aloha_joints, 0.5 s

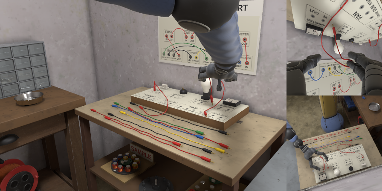R joints 55 62 -78 80 -8 8 -10, 989 -490 191, 78 43 -45, -42 90 12, 79, tips 0 -51 177, 15 51 178, -15 50 178. Torso joints 919. Base. Camera -94 -909 496, 75 58 -32, 60 -80 -4
[0.964, 1.085, -1.357, 1.391, -0.137, 0.134, -0.174, 0.52, 0.000, -0.051, 0.177, 0.015, 0.051, 0.178, -0.015, 0.050, 0.178, 0.919, 0.000, 0.000, 0.000]

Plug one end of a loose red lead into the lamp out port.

[1.248, 0.951, -1.473, 1.082, -0.728, 0.654, -0.608, 0.53, 0.000, -0.052, 0.177, 0.015, 0.051, 0.178, -0.015, 0.050, 0.178, 0.921, 0.000, 0.000, 0.000]
